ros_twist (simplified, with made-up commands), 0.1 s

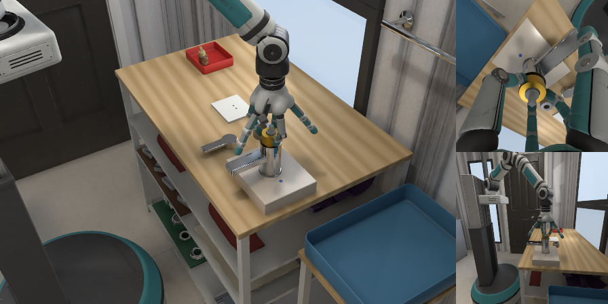R 521 -433 165, 0 0 -100, 31 95 0, 41, tips 0 -28 146, 102 -33 138, 18 24 146, -17 23 146, -102 -33 139. Base. Camera -138 -1143 937, 45 61 -65, 78 -62 -4

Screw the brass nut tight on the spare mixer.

twist: {linear: {x: 0.000, y: 0.008, z: -0.001}, angular: {x: 0.00, y: 0.01, z: -1.96}}
gripper: {position: 0.027}
thumb: {thumb_x: 0.000, thumb_y: 0.000, thumb_z: 0.000}
index: {index_x: -0.028, index_y: 0.006, index_z: 0.013}
middle: {middle_x: 0.000, middle_y: 0.000, middle_z: 0.000}
ring: {ring_x: 0.000, ring_y: 0.000, ring_z: 0.000}
little: {little_x: 0.009, little_y: 0.003, little_z: 0.012}
cmd_vel: {linear: {x: 0.000, y: 0.000}, angular: {z: 0.00}}
